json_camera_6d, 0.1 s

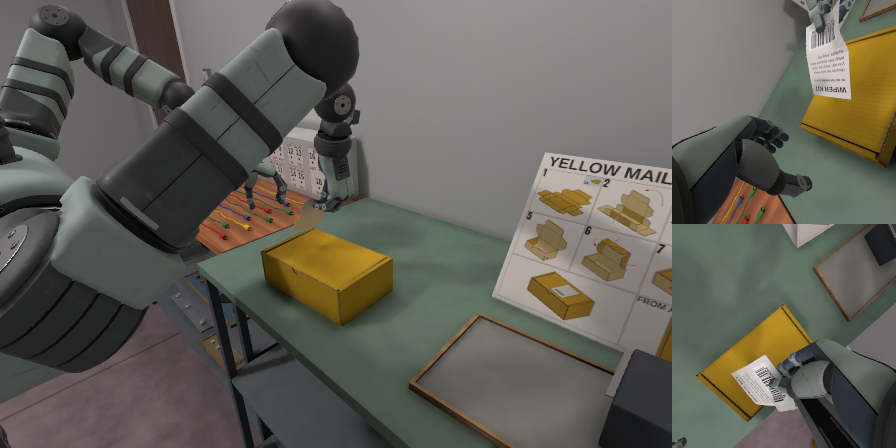R -22 -46 740, -45 46 77, 53 83 -18, 0, tips 13 36 105, 18 45 105, 4 44 105, -11 39 102. L -159 -51 864, 6 91 41, -91 22 -36, 54, tips 12 -6 105, 17 -72 105, 3 -72 105, -11 -73 102. Base. Camera 1317, -6 -91 -41
{"right": {"position": [-0.022, -0.046, 0.740], "rotation": [0.714, -0.329, 0.619, 0.535, 0.826, -0.177], "gripper": 0.000, "thumb": [0.013, 0.036, 0.105], "index": [0.018, 0.045, 0.105], "middle": [0.004, 0.044, 0.105], "ring": [-0.011, 0.039, 0.102]}, "left": {"position": [-0.159, -0.051, 0.864], "rotation": [0.420, 0.353, -0.836, -0.906, 0.222, -0.361], "gripper": 0.054, "thumb": [0.012, -0.006, 0.105], "index": [0.017, -0.072, 0.105], "middle": [0.003, -0.072, 0.105], "ring": [-0.011, -0.073, 0.102]}, "base": [0.000, 0.000, 0.000]}

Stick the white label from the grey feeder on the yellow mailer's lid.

{"right": {"position": [-0.022, -0.045, 0.740], "rotation": [0.713, -0.329, 0.619, 0.535, 0.826, -0.177], "gripper": 0.000, "thumb": [0.014, 0.052, 0.098], "index": [0.017, 0.037, 0.102], "middle": [0.004, 0.038, 0.103], "ring": [-0.011, 0.039, 0.102]}, "left": {"position": [-0.159, -0.051, 0.864], "rotation": [0.420, 0.354, -0.836, -0.906, 0.223, -0.360], "gripper": 0.053, "thumb": [0.012, -0.006, 0.105], "index": [0.017, -0.072, 0.105], "middle": [0.003, -0.072, 0.105], "ring": [-0.011, -0.073, 0.102]}, "base": [0.000, 0.000, 0.000]}
